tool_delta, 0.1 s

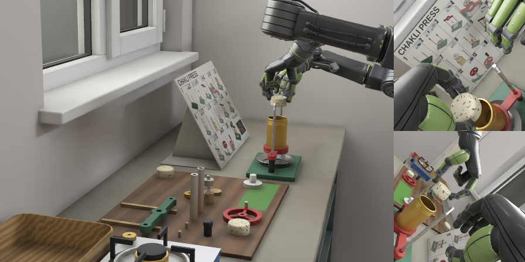R 277 382 1957, -44 80 -40, -36 -57 -74, 30, tips 15 25 124, 21 69 126, 4 69 125, -12 70 122, -28 72 109. L 248 364 1815, -1 100 0, 83 1 -56, 42, tips 16 -17 125, 24 -74 125, 6 -74 125, -10 -41 64, -21 -39 57. Base. Camera 588, 1 25 97, 100 -2 0

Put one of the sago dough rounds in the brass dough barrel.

R500501500500500500501t500500500m500500500r500500500l500500500 L500500522500500500496t500497500i500501500m500501500r500500500l501500501 B500500500
